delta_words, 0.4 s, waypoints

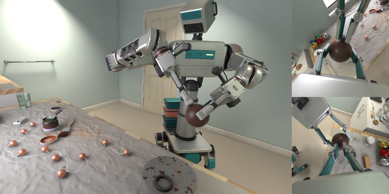R 153 153 491, 46 77 -44, -31 -33 -89, 17. L 180 201 462, -79 49 -37, -5 55 84, 77. Camera 443, 1 28 96, 100 -3 0

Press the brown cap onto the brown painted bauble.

R up 2 away 1 tipaway 0 close 8 L right 1 near 1 tipaway 0 close 10
